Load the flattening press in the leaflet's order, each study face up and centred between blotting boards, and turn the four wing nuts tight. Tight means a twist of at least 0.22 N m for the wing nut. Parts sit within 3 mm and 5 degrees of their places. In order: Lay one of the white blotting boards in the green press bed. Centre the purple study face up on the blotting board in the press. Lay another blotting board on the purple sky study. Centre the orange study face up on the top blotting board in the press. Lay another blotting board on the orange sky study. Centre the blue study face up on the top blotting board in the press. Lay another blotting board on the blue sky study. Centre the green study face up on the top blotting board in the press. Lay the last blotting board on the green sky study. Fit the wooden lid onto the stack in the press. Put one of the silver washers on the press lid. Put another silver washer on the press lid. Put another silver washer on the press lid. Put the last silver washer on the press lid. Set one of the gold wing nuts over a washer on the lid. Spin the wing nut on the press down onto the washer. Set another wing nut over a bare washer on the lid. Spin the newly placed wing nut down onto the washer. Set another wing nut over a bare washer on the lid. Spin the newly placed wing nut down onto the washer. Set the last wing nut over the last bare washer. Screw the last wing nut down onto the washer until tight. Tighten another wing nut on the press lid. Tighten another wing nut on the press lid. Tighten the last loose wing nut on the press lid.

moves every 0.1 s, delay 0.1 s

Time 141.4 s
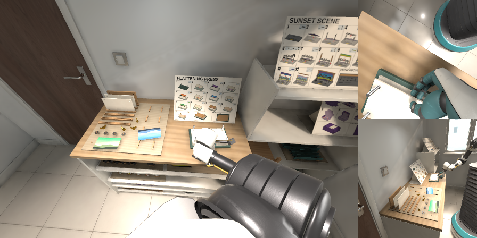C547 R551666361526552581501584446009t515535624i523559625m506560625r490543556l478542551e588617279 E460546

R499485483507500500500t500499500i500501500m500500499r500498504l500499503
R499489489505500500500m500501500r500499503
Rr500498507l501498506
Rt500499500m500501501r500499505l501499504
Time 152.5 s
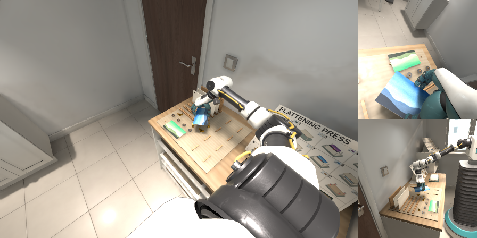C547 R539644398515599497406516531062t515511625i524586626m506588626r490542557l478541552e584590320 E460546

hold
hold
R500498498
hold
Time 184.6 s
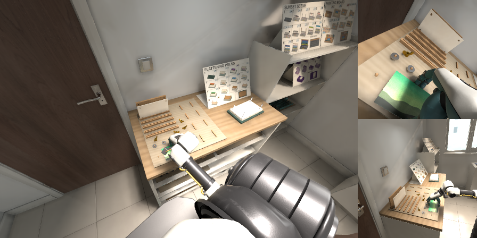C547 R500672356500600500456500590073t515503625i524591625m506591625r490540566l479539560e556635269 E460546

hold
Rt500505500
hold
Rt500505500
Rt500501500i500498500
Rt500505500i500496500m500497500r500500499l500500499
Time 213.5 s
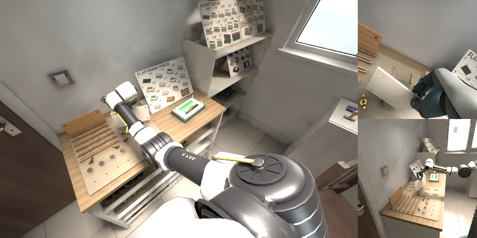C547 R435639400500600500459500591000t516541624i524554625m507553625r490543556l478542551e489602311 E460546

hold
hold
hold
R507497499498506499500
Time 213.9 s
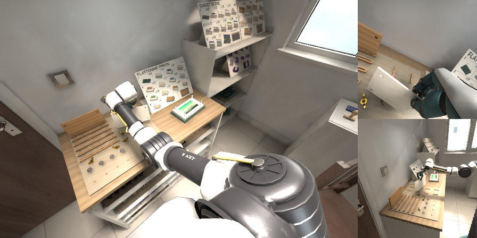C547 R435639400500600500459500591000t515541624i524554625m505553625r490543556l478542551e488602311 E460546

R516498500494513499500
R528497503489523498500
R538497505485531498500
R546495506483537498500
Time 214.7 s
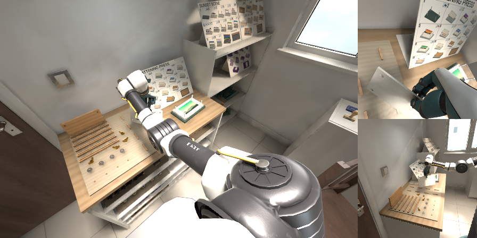C547 R460638402488594469529533590000t515541624i524554625m505553625r490543556l478542551e495595323 E460546

R555502506480539514500
R557505507481537518500
R559507508482536522500
R561508510485536524500
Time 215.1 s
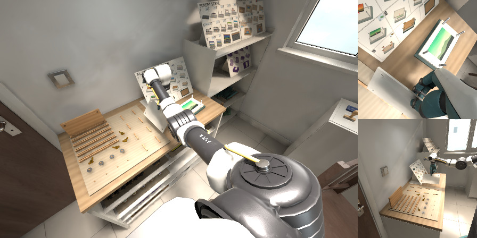C547 R481639405451578462559562551000t515541624i524554625m505553625r490543556l478542551e512594332 E460546

R562507513489536525500
R562507515493537525500
R558506517497538525500
R552506521500540524500
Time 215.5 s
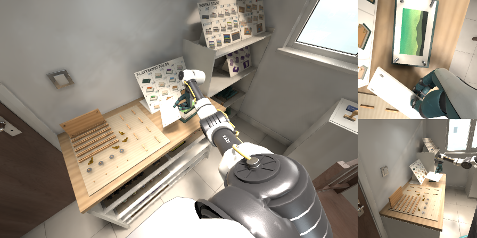C547 R504642411414550486549587509000t515541624i524554625m505553625r490543556l478542551e543599333 E460546

R546508524503541522500
R539511527507541521500
R533514527509539519500
R526515523509533516500
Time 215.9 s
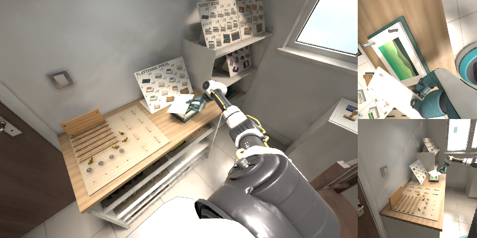C547 R520644422408525532524597492000t515541624i524554625m505553625r490543556l478542551e567601324 E460546

R519515517508524512500
R511515509506515507500
R504514503
R500511500
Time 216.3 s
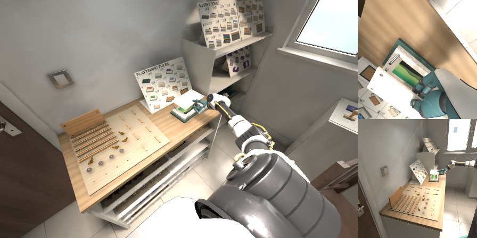C547 R531651433427501569500600499000t515541624i524554625m505553625r490543556l478542551e571605319 E460546

R499506499
R499501498500501500500
hold
hold
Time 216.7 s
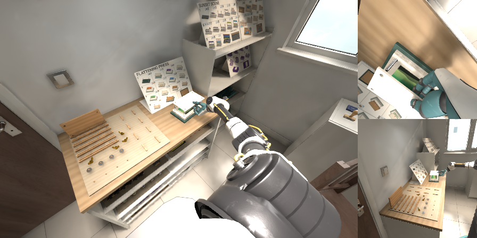C547 R532654433429500570500600499000t515541624i524554625m505553625r490543556l478542551e569606319 E460546

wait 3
R499498498
hold
hold
Ri496485493m500486492
hold
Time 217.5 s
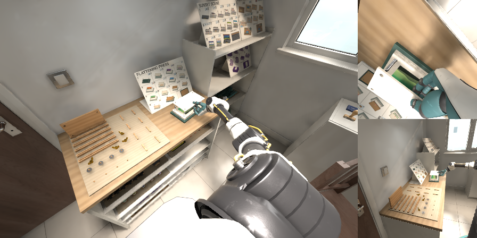C547 R532655433429500570500600499000t515541624i524554625m505553625r490543556l478542551e569606319 E460546

hold
R499500499501499498500
R498503499502499496500
R498507499502499496500
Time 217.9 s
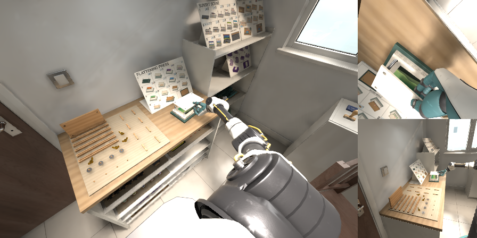C547 R532655433429501570501600500000t515541624i521555625m504553625r490543556l478542551e568606319 E460546

R498509498501500497500
R499509498t503528487i499483493
R499508498500500499500
R500507498
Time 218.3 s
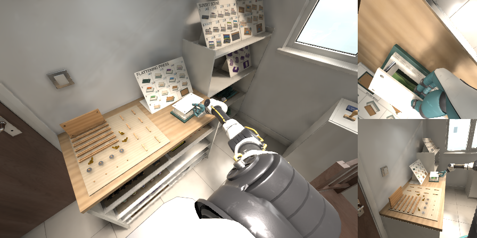C547 R531659433428502570505600502000t514540624i520553625m504553625r490543556l478542551e565608320 E460546

R499508498t504530486i500486494
Ri500487494m501489494
hold
Rt504532485i498489495m500491495
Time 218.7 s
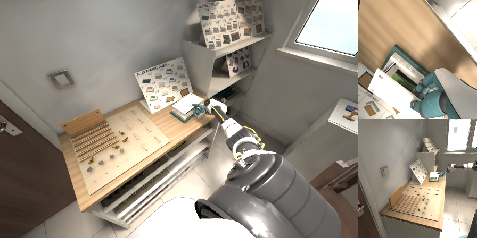C547 R531660434428502569505600503000t514538625i522551624m506550624r490543556l478542551e564608322 E460546

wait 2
R500504499
R500501498
R499497498
R499493499
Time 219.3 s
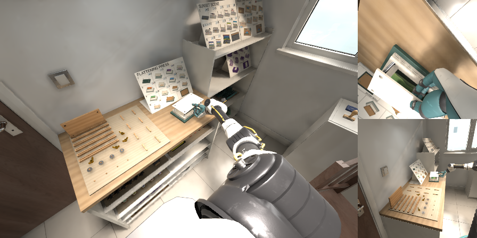C547 R532659434428502569505600502000t515538625i523551625m508551624r490543556l478542551e564608322 E460546

R499491499t504532484
R499490498
R499492497m497488493
hold
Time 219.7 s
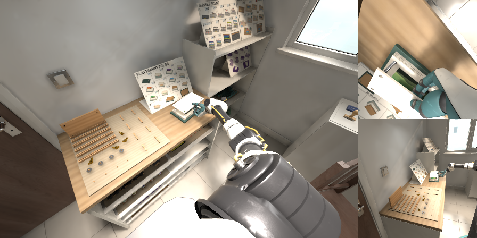C547 R531658433428503570506600501000t515540624i523553625m508553625r490543556l478542551e566608319 E460546

hold
hold
R500499499501501501500
R500500499501501502500
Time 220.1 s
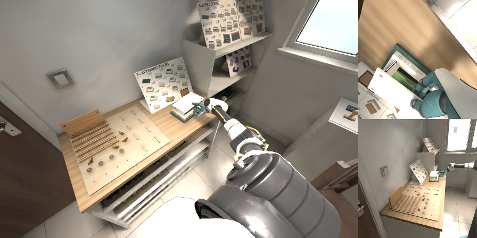C547 R531657433428503570506600502000t515540624i523553625m507553625r490543556l478542551e567607319 E460546

R500503498
R500505498501500501500
R500507498
R500507498
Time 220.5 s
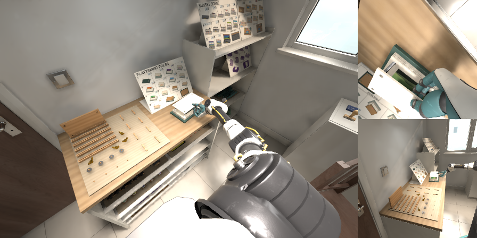C547 R532659433429501570504600502000t515540624i523553625m507553625r490543556l478542551e566608319 E460546

R499505499
R499503498
R499500498
hold
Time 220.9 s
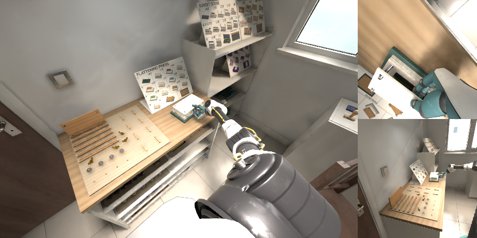C547 R532662433429500570504600503000t515540624i523553625m507553625r490543556l478542551e563608320 E460546

hold
R499499498497500498500
R498499499495500495500t503523490i498489495m499491495
R498497499492501493500t501508498i499496499m500497499
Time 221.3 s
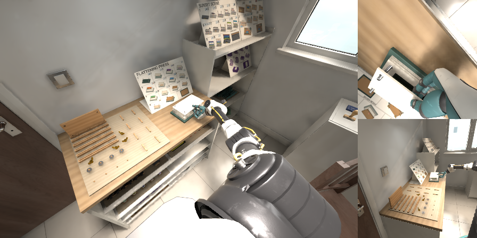C547 R532662433429502570505600501000t515540624i523553625m507553625r490543556l478542551e563608321 E460546

R498497499489501491500t500499500i500501500m500501500
R499496499487501490500t500497500i500503500m500503500
R498495500487501490500t500496499i500506500m500505500
R498496500487501490500t500496499i500506500m500507500r500498504l501498502
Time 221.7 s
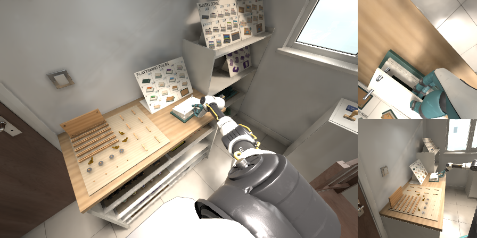C547 R532662433431524569518597485003t515537625i523556625m507555625r490543556l478542551e559607323 E460546

R498497500487501489500t500497500i500504500m499507501r500499503l500499503
R499498499487500488500i501501500m499506501r500498506l500498506
R499499497488500488500m499505501r500499504l500499504
R502499494491500491500m500505501r500500504
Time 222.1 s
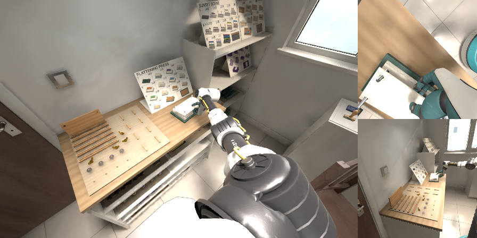C547 R532663434437546563532589467012t515533624i523560625m506560624r490541561l478540556e549602330 E460546

R504499492495500495500r500500502l501500502
R507500491498500498500m500502501r500500502
R508500491m500501501r500500502l500500502
R511496489502501501500m500499501r500500502
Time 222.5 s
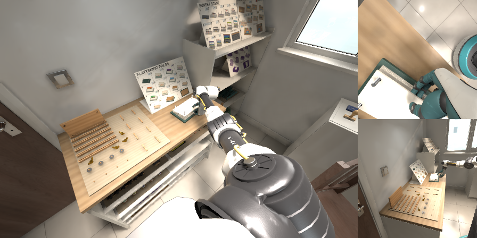C547 R534664431440555559538584461014t515533624i524561626m506563626r490541564l479539558e545600332 E460546

R512489487503500503500m500497500r500499501l500500501
R513485485504500504500r500499501
R511483486505500505500
R506489490
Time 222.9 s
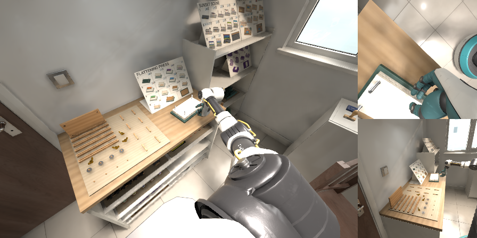C547 R538661427439551561536586464013t515533624i524560625m506561626r490540566l478539559e558605325 E460546

hold
hold
hold
R499498499
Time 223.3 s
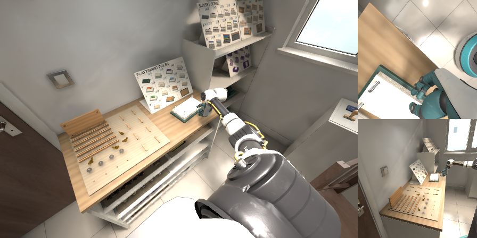C547 R539659425438547563533588466012t515533624i524560625m506561626r490540566l478539559e565605322 E460546

hold
R497495497501497499500t500494500i500506500m500506500
R493489494502491495500
R485481490505483490500
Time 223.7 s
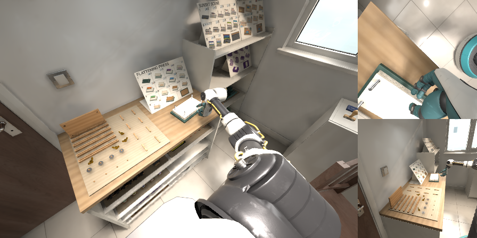C547 R539658425437547562534588467015t515532624i524562625m506562626r490540566l478539559e565605322 E460546

R475474487508473485500
R465472486511466482500
R458474488513462481500
R450478492516461482500
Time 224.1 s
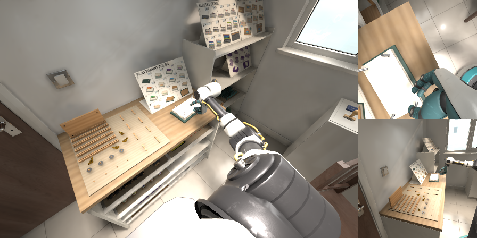C547 R527649420428556540561579498024t515527624i524566626m506567626r490540566l478539559e566606321 E460546

R444481497518460483500
R439485501518461483500
R436487503518461483500
R434488503517461482500
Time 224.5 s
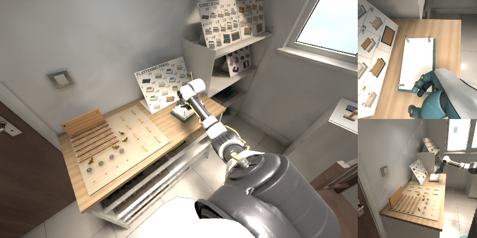C547 R504643418428568513564557552024t515527624i524566626m506567626r490540566l478539559e550612321 E460546

R433488502516461481500
R432488501516461480500
R432488500516461480500
R433488499516461481500
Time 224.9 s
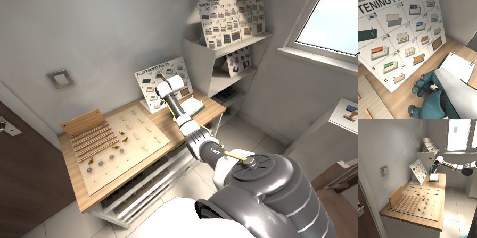C547 R478639419447585495534527590024t515527624i524566626m506567626r490540566l478539559e525611323 E460546

R438488499516463483500
R449490498515469486500
R463492498512478490500
R480496498507487495500
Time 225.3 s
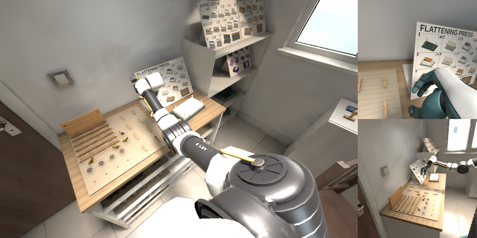C547 R455636419472596494490504599024t515527624i524566626m506567626r490540566l478539559e505601324 E460546

R492497498
R499498498501499500500
hold
hold
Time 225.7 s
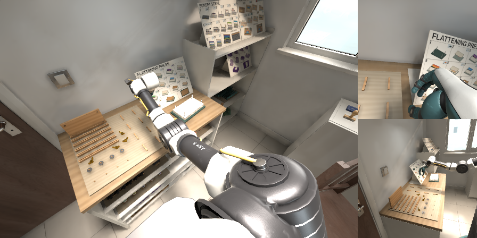C547 R452635419475597495483500599024t515527624i524566626m506567626r490540566l478539559e501599324 E460546

hold
hold
R501499499
hold
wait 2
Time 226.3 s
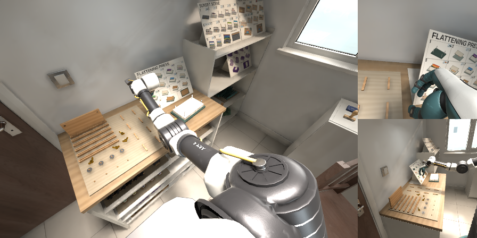C547 R452636419475597496483500599024t515527624i524566626m506567626r490540566l478539559e501599324 E460546

B500500501
B502498507
B506495520
B510491535
B514488549
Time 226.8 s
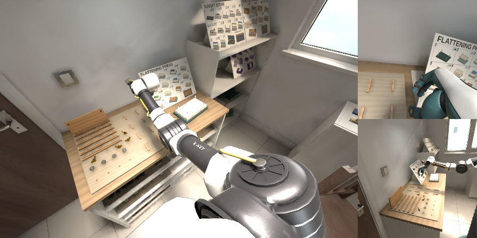C547 R452635420474597496483500599024t515527624i524566626m506567626r490540566l478539559e502599325 E460546

B517485560
B520483569
B521482574
B522482576
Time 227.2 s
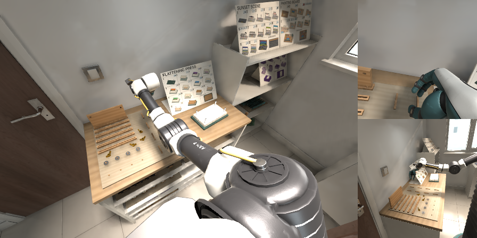C547 R452636419475597496483500599024t515527624i524566626m506567626r490540566l478539559e501599324 E460546

B522483575
B521484570
B518485563
B514487552
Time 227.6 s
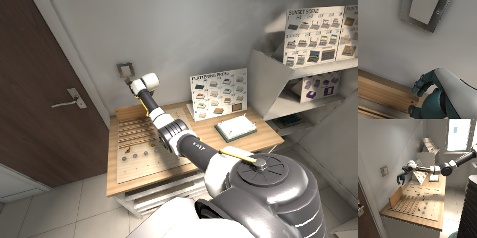C547 R452636419475597495483500599024t515527624i524566626m506567626r490540566l478539559e503599322 E460546

B511490540
B507494525
hold
hold
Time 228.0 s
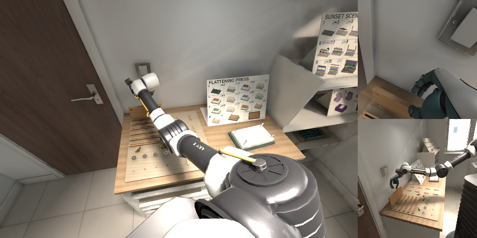C547 R452636418475597496483500599024t515527624i524566626m506567626r490540566l478539559e502600322 E460546

hold
hold
hold
hold
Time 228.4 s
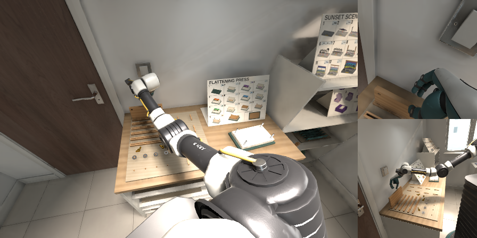C547 R452635419475597496483500599024t515527624i524566626m506567626r490540566l478539559e501600324 E460546

hold
hold
hold
hold
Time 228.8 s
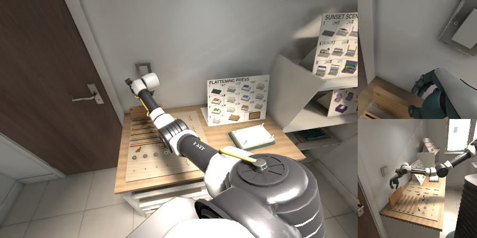C547 R452636419475597496483500599024t515527624i524566626m506567626r490540566l478539559e501599324 E460546

R501498498
R503499498
R506501499500501500500
R508505499
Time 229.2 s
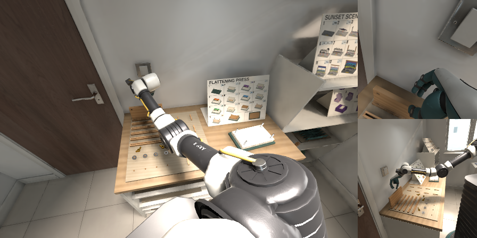C547 R453636419475597496483500599024t515527624i524566626m506567626r490540566l478539559e502600324 E460546

R507507499500501500500
R504505498
hold
R500498498
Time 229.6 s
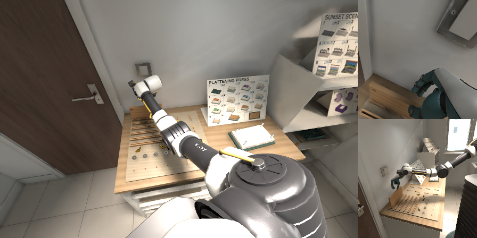C547 R455639419475597496485500599024t515527624i524566626m506567626r490540566l478539559e503601323 E460546

hold
R500499498
R498503498
R495509497
R494515496
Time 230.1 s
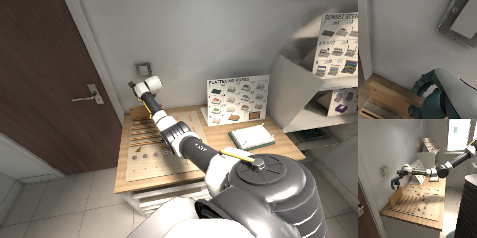C547 R455640419475597496485500599024t515527624i524566626m506567626r490540566l478539559e503602323 E460546

R495519496
R498518497
R500513499t500505500i500494500m500494500
R500505500
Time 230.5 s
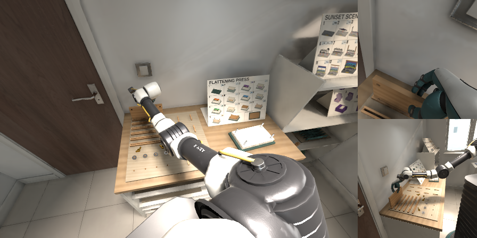C547 R453648418475597496484500599024t515528624i524566626m506567626r490540566l478539559e502602322 E460546

R500500500t500505500i500494500m500494499
Rt500504500i500494500m500494499
R500498499t500504500i500494500m500494500
Rt500502500i500494500
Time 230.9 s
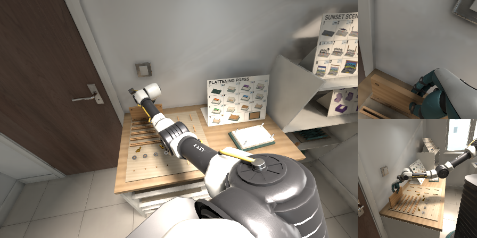C547 R453649419475597496484500599010t515533625i524558626m506558625r490540566l478539559e502601323 E460546

Rt501507498i499496499m500498499
Rt502519493i498492496m500494496r500500497l501500498
Rt503530487i497487494m499489493
Rt504530486i496485493m499487492r500500497l501500497
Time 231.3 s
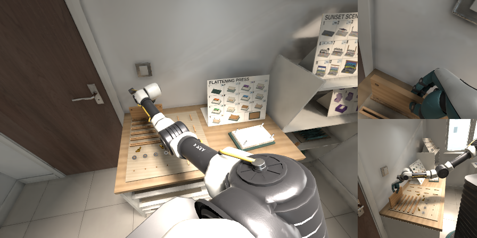C547 R453649419475597496485500599007t515535624i524557626m506557625r490540565l479539558e502601323 E460546

R500494498t504530487i496484493m499486493r500500497
R500489498t504529487r500500497l500500498
R500478498r500500497l500500498
R501468498r500500497l500500498
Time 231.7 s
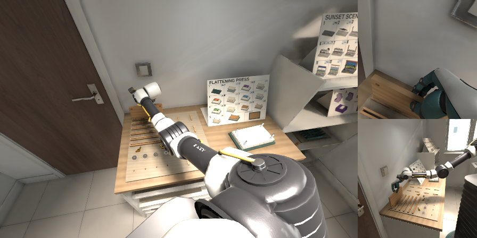C547 R453647419475597496484500599006t514536624i523556626m504557625r490540561l479539555e502601322 E460546

R500454499
R500446499500499500500r500501497l500501498
R499443499
R500446499
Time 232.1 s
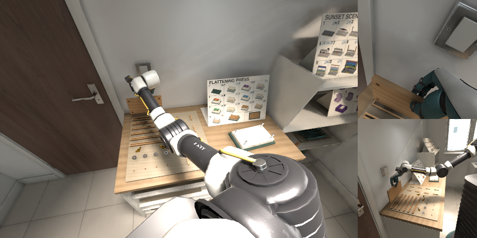C547 R453629419474597496484500599006t514536624i523556626m504557625r490540558l479540553e502600324 E460546

R500457499r499501499l500501499
R500470498
R500484498
Rt504529487r500502499l500501499
